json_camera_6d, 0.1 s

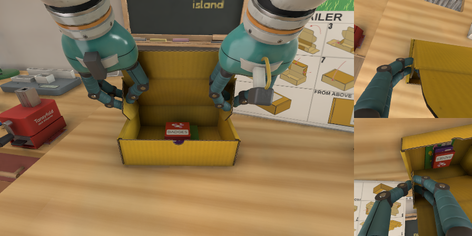R 100 -33 318, 0 45 89, -99 -11 6, 0, tips 0 -8 145, 12 7 146, -12 7 145. L -97 -38 324, 1 46 89, 100 -7 2, 0, tips 0 7 145, 12 -6 145, -12 -9 147. Base. Head 0 32. Camera 267, 0 -85 -53
{"right": {"position": [0.100, -0.033, 0.318], "rotation": [-0.120, 0.887, -0.446, -0.993, -0.106, 0.056], "gripper": 0.000, "thumb": [0.000, -0.008, 0.145], "index": [0.012, 0.007, 0.146], "middle": [-0.012, 0.007, 0.145]}, "left": {"position": [-0.097, -0.038, 0.324], "rotation": [-0.072, -0.885, 0.460, 0.997, -0.069, 0.024], "gripper": 0.000, "thumb": [0.000, 0.007, 0.145], "index": [0.012, -0.006, 0.145], "middle": [-0.012, -0.009, 0.147]}, "base": [0.000, 0.000, 0.000], "head": [0.001, 0.559]}

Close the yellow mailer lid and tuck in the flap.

{"right": {"position": [0.100, -0.011, 0.323], "rotation": [-0.122, 0.924, -0.363, -0.992, -0.112, 0.050], "gripper": 0.000, "thumb": [0.000, 0.012, 0.134], "index": [0.012, -0.006, 0.140], "middle": [-0.012, -0.008, 0.138]}, "left": {"position": [-0.098, -0.013, 0.330], "rotation": [-0.078, -0.925, 0.372, 0.997, -0.074, 0.025], "gripper": 0.000, "thumb": [0.000, -0.013, 0.133], "index": [0.012, 0.008, 0.139], "middle": [-0.012, 0.009, 0.138]}, "base": [0.000, 0.000, 0.000], "head": [0.001, 0.558]}
